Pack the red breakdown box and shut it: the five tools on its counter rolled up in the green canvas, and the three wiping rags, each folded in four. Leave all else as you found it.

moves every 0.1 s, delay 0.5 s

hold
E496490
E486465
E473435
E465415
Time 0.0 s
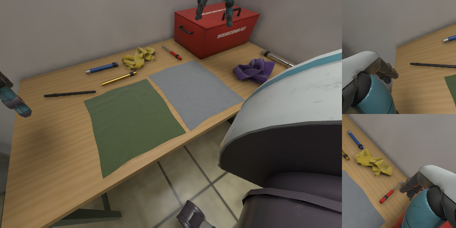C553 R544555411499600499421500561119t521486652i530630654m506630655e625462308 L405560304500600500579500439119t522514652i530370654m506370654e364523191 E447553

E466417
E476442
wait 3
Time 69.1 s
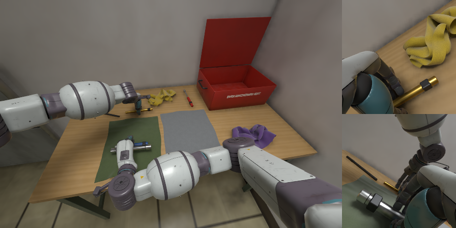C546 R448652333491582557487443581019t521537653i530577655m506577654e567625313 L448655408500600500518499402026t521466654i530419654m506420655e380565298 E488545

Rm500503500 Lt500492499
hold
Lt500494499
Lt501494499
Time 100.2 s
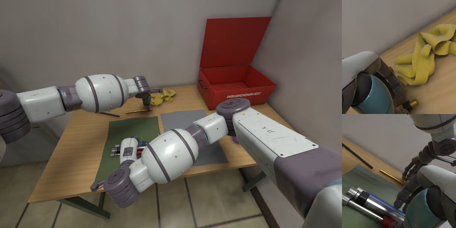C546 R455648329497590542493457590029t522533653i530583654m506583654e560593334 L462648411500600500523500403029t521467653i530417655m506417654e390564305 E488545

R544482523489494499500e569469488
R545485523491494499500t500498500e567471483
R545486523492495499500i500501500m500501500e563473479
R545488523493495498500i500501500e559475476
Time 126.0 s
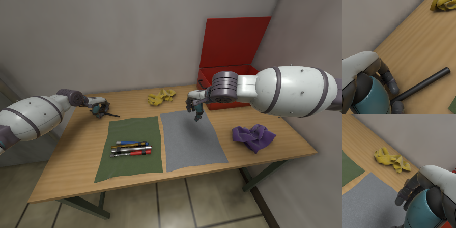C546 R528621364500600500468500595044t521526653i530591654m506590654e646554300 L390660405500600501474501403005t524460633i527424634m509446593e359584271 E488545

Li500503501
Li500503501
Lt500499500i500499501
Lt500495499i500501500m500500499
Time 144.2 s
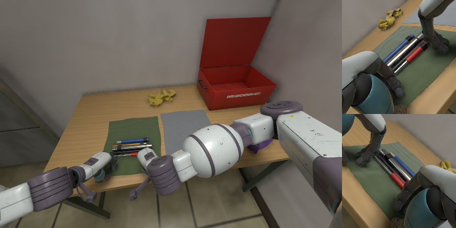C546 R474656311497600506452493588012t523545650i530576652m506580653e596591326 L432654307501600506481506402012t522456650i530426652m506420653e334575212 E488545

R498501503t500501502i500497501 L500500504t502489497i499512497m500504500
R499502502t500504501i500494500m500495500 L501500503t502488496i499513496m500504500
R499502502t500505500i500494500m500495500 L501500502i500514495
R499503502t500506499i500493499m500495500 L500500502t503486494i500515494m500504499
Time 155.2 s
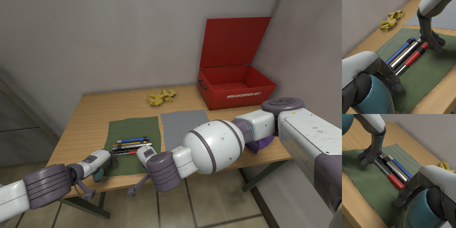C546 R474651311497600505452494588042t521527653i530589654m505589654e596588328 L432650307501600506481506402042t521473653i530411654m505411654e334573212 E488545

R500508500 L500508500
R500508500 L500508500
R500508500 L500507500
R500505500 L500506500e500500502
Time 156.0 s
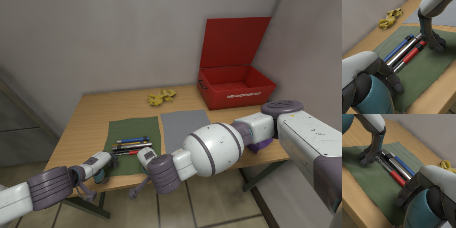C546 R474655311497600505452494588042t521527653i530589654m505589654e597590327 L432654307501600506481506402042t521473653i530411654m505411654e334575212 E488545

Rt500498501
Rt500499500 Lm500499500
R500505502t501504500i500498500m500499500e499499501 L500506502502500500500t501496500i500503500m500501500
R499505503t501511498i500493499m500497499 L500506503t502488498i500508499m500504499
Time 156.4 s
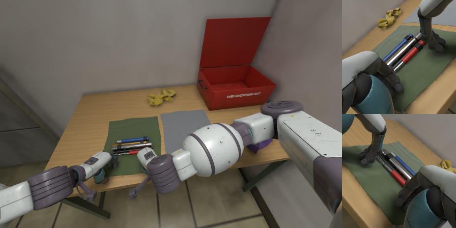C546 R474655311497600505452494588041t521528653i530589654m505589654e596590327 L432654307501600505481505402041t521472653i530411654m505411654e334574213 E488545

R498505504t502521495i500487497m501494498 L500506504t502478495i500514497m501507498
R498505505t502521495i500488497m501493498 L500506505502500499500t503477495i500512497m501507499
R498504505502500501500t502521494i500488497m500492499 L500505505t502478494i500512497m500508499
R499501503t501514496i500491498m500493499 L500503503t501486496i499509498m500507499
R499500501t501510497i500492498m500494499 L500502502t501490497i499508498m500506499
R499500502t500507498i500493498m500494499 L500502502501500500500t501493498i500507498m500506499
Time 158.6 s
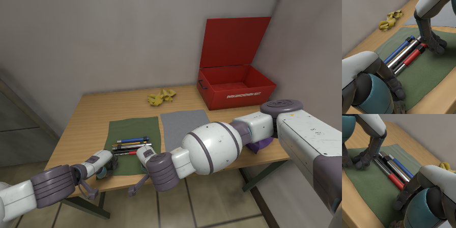C546 R472655313496600507452492588024t522534654i530579654m506579654e596589327 L432654309501600507480508402005t522452651i530427654m506425654e334575213 E488545

R500506503496500498500t499496501 Lt500515503
R500507504496500497500 Lt500514502m500498500
R500507504t499498501 Lt499513502
Lt499512502
Rt499500500
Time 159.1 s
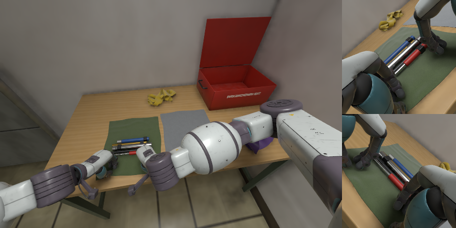C546 R472655314496600506452493588026t522533653i530579654m506579654e596589327 L432654310501600507480508402010t522455652i530425654m506424654e334575214 E488545

Rt499501500
Rt499502500
Rt498503500
R499506501t498503500
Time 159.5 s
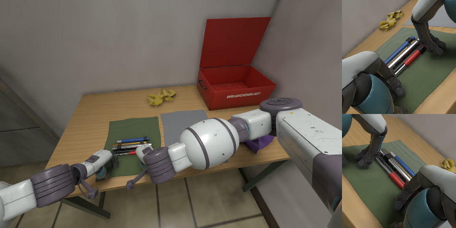C546 R472655315499600501452499588027t522532654i530579654m506579654e595588329 L432654310501600507480508402021t522463653i530421655m506421654e334575214 E488545

R498506501t498504500
R496506501 Lt500508501
R494506501t500505499
R493507501t501506499
R492506501t504507499e492502502
R492506500t506507499 Lt500507502
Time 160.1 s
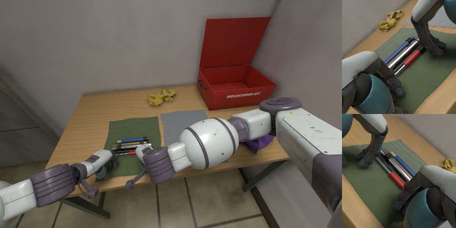C546 R471655314500600501452499588026t521533654i530579654m506579654e594588329 L432654310501600507480507402022t521464653i530421655m506421654e334575214 E488545

R491506500t507507499 Lt500506502
R492506500t507506499
R492506500t508505499 L499505500
R493505500t508503500 Lt500506501
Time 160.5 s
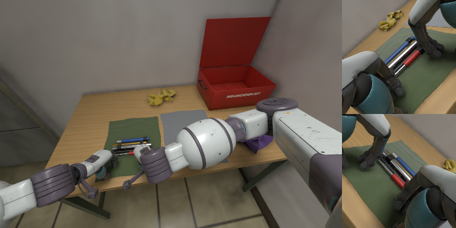C546 R469655314500600500452500588026t516533654i530579654m506579654e592589329 L432654310501600507480507402023t521465653i530421655m506421654e334575214 E488545

R495505500
R497505500t505500501
Rt505499501 Lt500505501
Rt505498501
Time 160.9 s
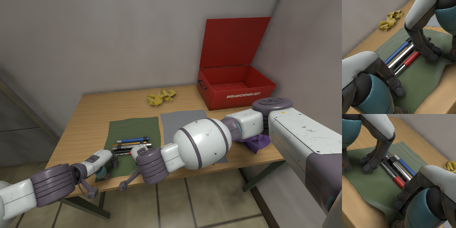C546 R467656314500600501452499588020t518539653i530579654m506579654e589589330 L432654310501600507480507402023t521464654i530421655m506421654e334575214 E488545

R499505500500500500500t505497501
Rt505496501
Rt504495501 Lt501504500
Rt503497501
R499505500t500498501i500501500
R498505501t500505499i500497499m500498499
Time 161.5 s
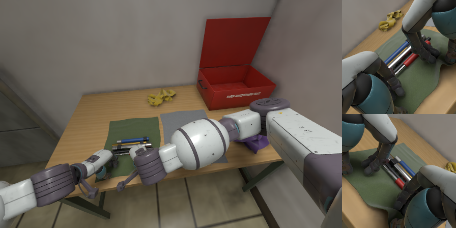C546 R465656314500600501452499588018t522541653i530579654m506579654e587590330 L432654310501600507480507402023t521464654i530421655m506421654e334575214 E488545

Rt501514496i500490497m500495498
R498506502t503524491i499484495m500492497 Lt501503501
R498505503t503523491i499486495m500493497
R499503503t502515494m500495499
R499503503
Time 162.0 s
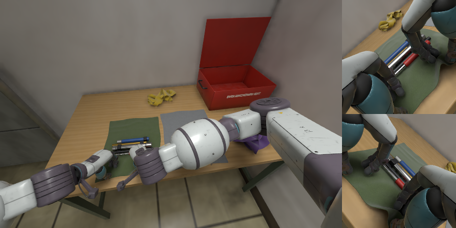C546 R465656314500600501452499588018t522540653i530579654m506579654e587590330 L432654310501600507480507402023t521464653i530421655m506421654e334575214 E488545

R499504503t503515494i500490497m500497500 Lt500503502
R499504503t503516494i500488497m500496499
R499504503
Rt503517494i500488496m500496499
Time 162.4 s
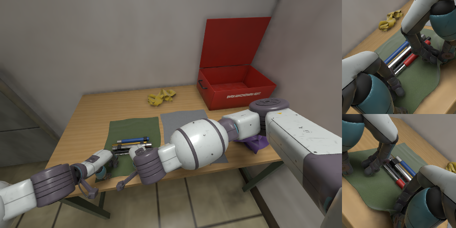C546 R465656314500600501452499588000t522553649i529570651m506572651e587590330 L432654310501600507480507402023t521464653i530421655m506421654e334575214 E488545

R499505503t503518493i500487495
R499505503t503519493m500496499 Lt501503500
hold
Rt503519492i499486495
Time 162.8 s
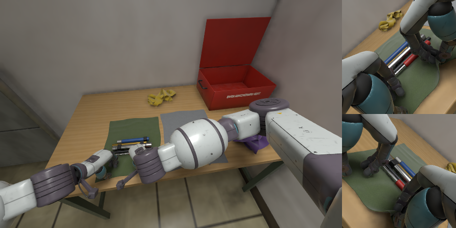C546 R464656315499600502452498588000t522553649i529570652m506570652e587590330 L432654310501600507480507402022t521464654i530421655m506421654e334575214 E488545

Rm501496498
Rt503519492
hold
Ri500485495
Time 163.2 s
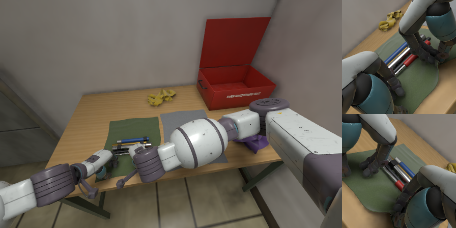C546 R464656316499600502452498588000t522553650i530570652m506568652e587590330 L432654310501600507480507402022t521463654i530421655m506421654e334575214 E488545

hold
Rt503520492
Rm500495498
Rt503521491
Ri499485494
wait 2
R500504501 L499504501m500499500
R500502501 L499503500t501505500i500498499m500498500
R500499501e499496502 L498501500t501506500
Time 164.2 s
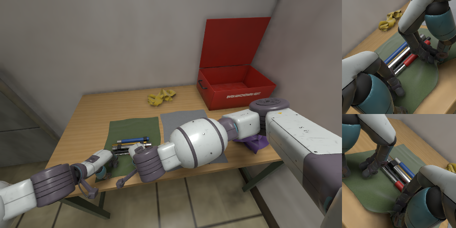C546 R464656316499600502452498588000t521553651i529569653m506567652e587590331 L432654310501600507480507402022t521463653i530421655m506421654e334575214 E488545

R500496501e499494503 L498500499i500498500
R500494501 L498498498t500506501i500498501m500499500
R500493500 L499497497t499505501m500498500
R500492500 L499496498t499503501i500499500
R500492500 L499496499t499499500
R500494500 L499497499t500497499
R500496500 L499498499
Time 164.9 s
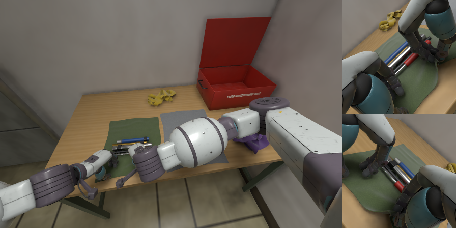C546 R464655316499600501452498588000t521553651i529570653m506567652e587589330 L432654309501600507480507402027t522466653i530419654m506419654e334575213 E488545

R500498499 L500499499
hold
hold
hold
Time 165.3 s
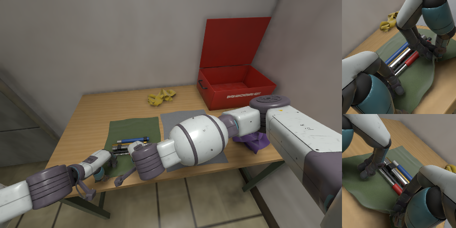C546 R464652316500600501452499588000t521553651i529570653m506567652e587588331 L431652309501600507480508402032t522470654i530417655m506417654e334574212 E488545

hold
hold
hold
hold
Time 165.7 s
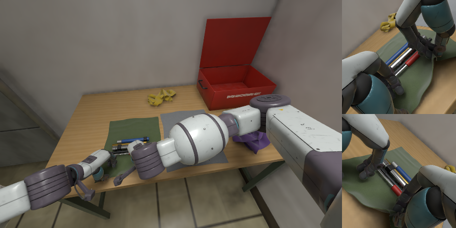C546 R464651316500600501452499588000t521553651i529570653m506567652e586587331 L431652308501600507480508402030t522468653i530417655m506417654e334573212 E488545

R500499499 L499498498501499500500t500502500i500497500m500497500
R500498500 L498496495502498499500
R500496500499500500500 L496493492503498499500t500505500i500494500m500495500
R501494501 L496493490504498499500t500502500i500498500m500498500
R501491502 L496493490504498500500t500504500i500496500m500496500
R501488504e500490504 L497494492504497499500
R500487506 L498496495503497499500
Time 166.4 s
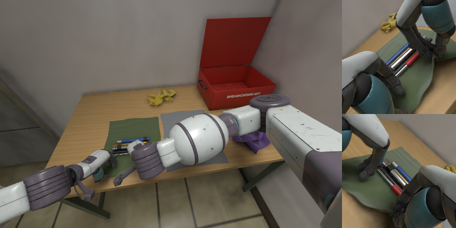C546 R464651316500600501452499588000t521553651i529570653m506567652e586587331 L431651308501600508481508402032t522468653i530416655m506416654e334573211 E488545

R500488507499501500500 L498498497502498500500
R499488508499502500500 L499500499501499500500
R499489508
R499493505
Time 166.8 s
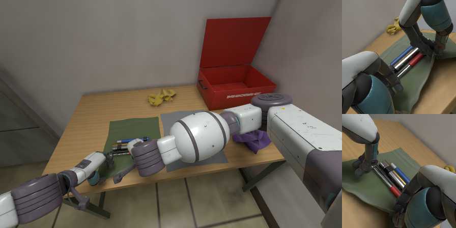C546 R464648317500600500452499588000t521553651i529570653m506567652e587586332 L429648305502599513484514402040t521472653i530411655m506411654e333570206 E488545

R500497502
hold
hold
hold
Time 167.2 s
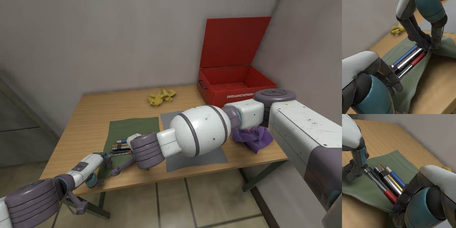C546 R464643319500600500453500588000t521553651i529570653m506567652e588582333 L429647304503599516487516402043t521474653i530410655m506410654e332569203 E488545

R500500499
hold
R500499500 L500500500500502500500
R500498501 L500500501501506500500
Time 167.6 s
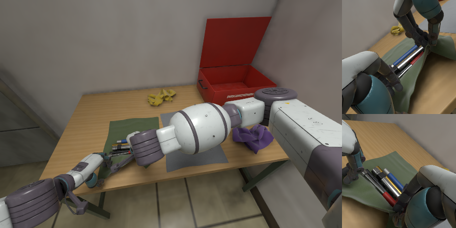C546 R464642320500600500453500588000t521553651i529570653m506567652e588581333 L429647304503599516487516402043t521474653i530410655m506410654e332569203 E488545

R500496503501500499500 L500500502502511500500
R499494505 L501500502503516500500
R498492506 L503501503504517499500
R499492507500501500500 L505503504504514498500
R500493506 L507506504504510498500
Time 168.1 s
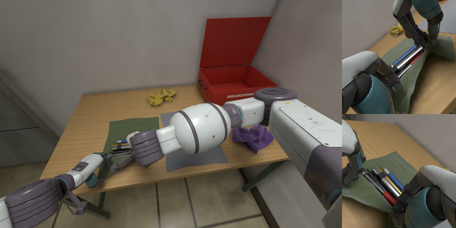C546 R464642320500600500453500588000t521553651i529570653m506567652e588581333 L429647304503599516485516402043t521474653i530410655m506410654e332569203 E488545

R500495506500501500500e500494502 L508508503504507498500
R499496505500501500500e499494502 L507508502504505498500
R499496504 L506506501503503498500
R500497502500501500500 L504504501
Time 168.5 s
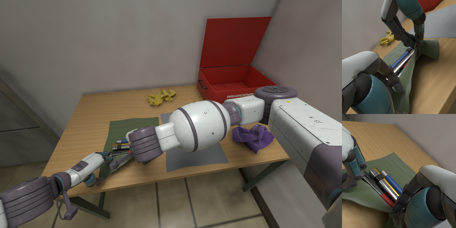C546 R464639322500600500453500588000t521553651i529570653m506567652e587580334 L430647305507598520466521408043t521474653i530410655m506410654e332565201 E488545

hold
hold
hold
hold
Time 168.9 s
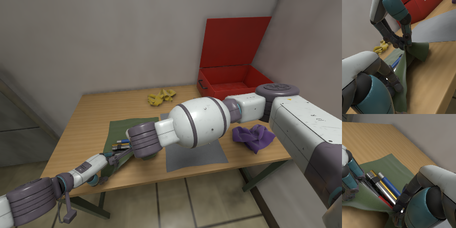C546 R463638325500600500454500589000t521553651i529570653m506567652e587578334 L433650306511596524458526413043t521474653i530410655m506410654e332567201 E488545

hold
L501500498501499500500
L503500495502498499500
L505500493503497499500
L507500492503496499500
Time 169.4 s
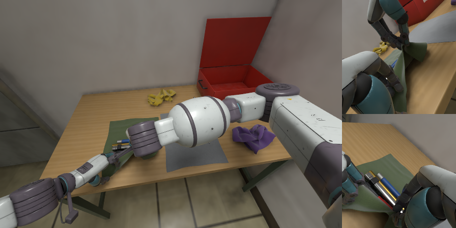C546 R463637325500600500455500589000t521553651i529570653m506567652e587578335 L434651307512596524458527414043t521474653i530410655m506410654e332568202 E488545

L509500495503494499500
L511500499504494498500
L510500503504494498500
L510499505504494499500
L508499507503494500500e504514511
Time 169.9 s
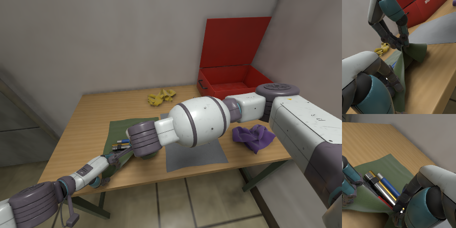C546 R463637325500600500455500589000t521553651i529570653m506567652e587578334 L435651305512596527460530413043t521474653i530410655m506410654e332569200 E488545

L507499508502494500500
L503499510501495500500
L502501509500496500500
L500500510500497500500
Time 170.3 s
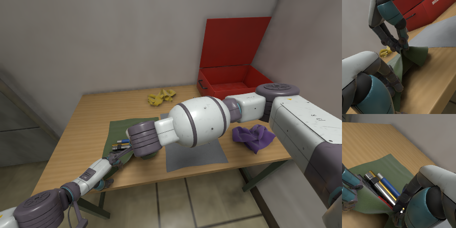C546 R463637325500600500455500589000t521553651i529570653m506567652e587578334 L439651305512594533468535412043t521474653i530410655m506410654e334573200 E488545

L499499510500498500500
L499499509
L499500507500499500500
L499500504
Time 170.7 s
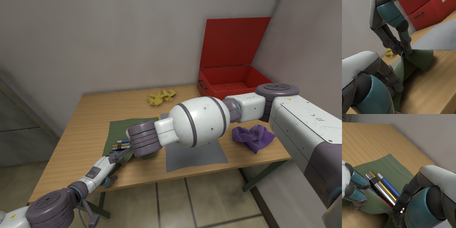C546 R463638325500600500455500589000t521553651i529570653m506567652e587578334 L441650308510593536475537411043t521474653i530410655m506410654e335579204 E488545

hold
hold
hold
R501501499 L498497499499501501500t500504500i500497500m500497500
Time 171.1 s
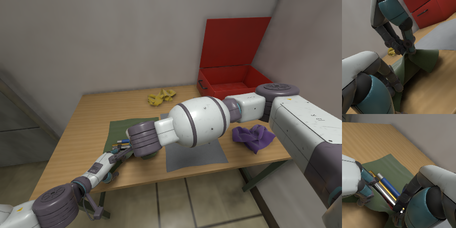C546 R463638325500600500455500589000t521553651i529570653m506567652e587578335 L441650312509593536478537410043t521474653i530410655m506410654e336581207 E488545

R501503498 L497493499497503501500t500507500i500493500m500493500
R502505496500499500500 L495488498494506502500t500510500i500491500m500490500
R502506496 L493486497492509502500t500511500i500490500m500489500
R503507496 L492485497492510502500t500511500i500489500m500489500
R502507495500499500500 L492487497492511502500t500509500m500492500
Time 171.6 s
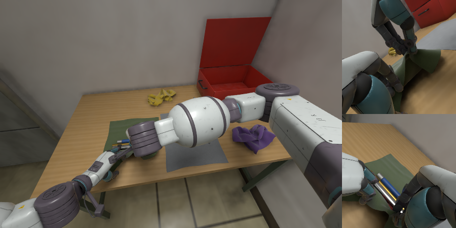C546 R463638325500600500455500589000t521553651i529570653m506567652e587578335 L441650313509593536479537410043t521474653i530410655m506410654e336582208 E488545

R502507495 L492491497492512502500i500495500
R502507496 L491494498493513503500
R503507497 L492497499494514503500
R502506497 L493497499494514503500
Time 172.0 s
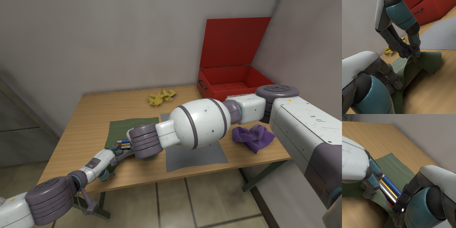C546 R464639324500600500454500589000t521553651i529570653m506567652e588579334 L439647312508595529471530409063t521484653i530400655m506400654e334575208 E488545

R502505497500499500500 L493498499494514502500
R501505497 L493498499495514503500
R502505498 L494499499496514503500
R502504498e501500500 L495499499496514503500
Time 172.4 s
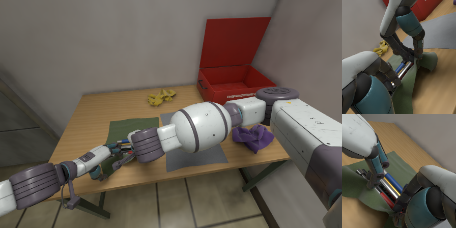C546 R465642322500600500453500588000t521553651i529570653m506567652e589581333 L435643310508598518455520413080t521492653i530392655m506392654e332567207 E488545

R502504498e501499501 L494500499496514503500
R501504498 L494500500497514503500
R501504498500499500500 L495499500497514502500
R501503498 L496499499497514502500
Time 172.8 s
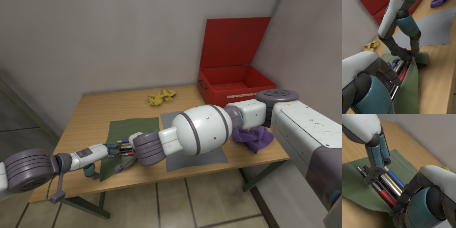C546 R466645321500600500453500588000t521553651i529570653m506567652e589582332 L432642309507599510438512422080t521492653i530392655m506392654e331563209 E488545

R502502499 L496499499498514502500e501497511
R501502499 L496500499498514503500
R501502499 L496500500499512502500
L497501500499509501500
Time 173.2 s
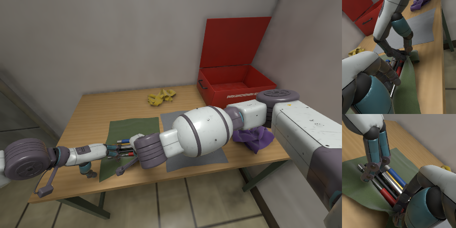C546 R466646320500600500453500588000t521553651i529570653m506567652e590582332 L430642308504600504424506436080t521492653i530392655m506392654e331561211 E488545

L498500500499505501500
hold
hold
hold
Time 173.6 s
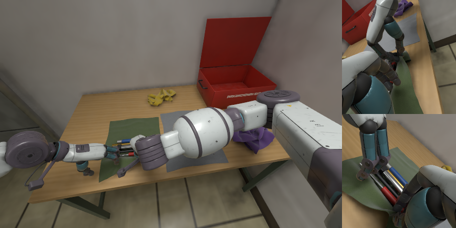C546 R467647320500600500452500588000t521553651i529570653m506567652e590583332 L428641308501600501412502452080t521492653i530392655m506392654e332560215 E488545

R501501500499500501500 L502503500t500497500
R501501500499500502500 L504506500500499500500t500496500i500501500m500502500
R501501501498500504500 L507509500500498500500t500498500i500499500m500501500
R501500501497500505500 L509510500t500493500i500504500m500502500
